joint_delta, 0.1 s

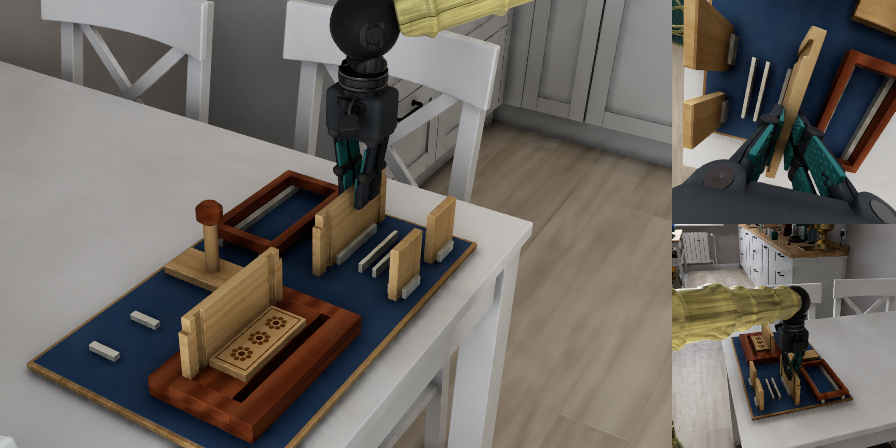R joints 135 57 43 111 -71 -75 -44, 676 -353 840, 0 0 -100, 100 -6 0, 12. Torso joints 436. Camera 201 622 1448, 39 -76 -52, -88 -47 2

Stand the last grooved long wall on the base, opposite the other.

R510499502499508491498488
